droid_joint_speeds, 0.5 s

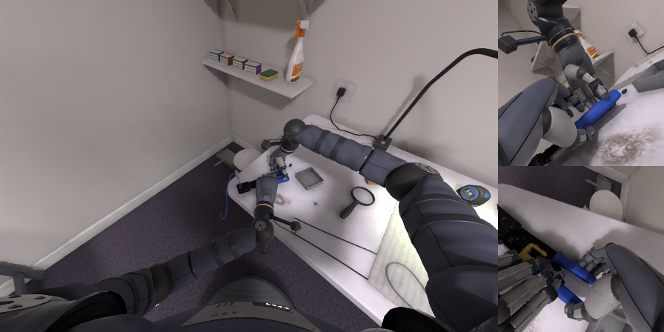R joints 69 27 -80 79 70 -78 26, 555 -106 772, -43 -18 -88, 79 40 -47, 63, tips 15 8 124, 21 86 125, 4 87 125, -12 85 121, -28 84 110. L joints 15 7 -63 97 -65 -57 79, 516 -71 775, 76 -10 -64, -64 9 -77, 15, tips 16 -25 124, 15 -67 125, 7 -43 74, -10 -40 66, -21 -39 60. Torso joints 615. Base. Head 2 50. Camera 127 3 1323, 65 3 -76, 4 -100 0

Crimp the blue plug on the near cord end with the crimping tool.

[0.00, 0.06, 0.01, 0.10, 0.00, -0.02, 0.04, 0.16, 0.000, -0.026, -0.002, 0.000, 0.024, -0.002, 0.000, 0.015, 0.001, 0.000, 0.030, 0.000, -0.001, 0.026, -0.006, 0.00, 0.00, 0.00, 0.00, 0.00, 0.00, 0.00, 0.87, 0.000, -0.002, -0.001, 0.000, 0.000, 0.000, 0.000, 0.000, 0.000, 0.000, 0.000, 0.000, 0.000, 0.000, 0.000, 0.000, 0.000, 0.000, 0.000, 0.00, 0.00]
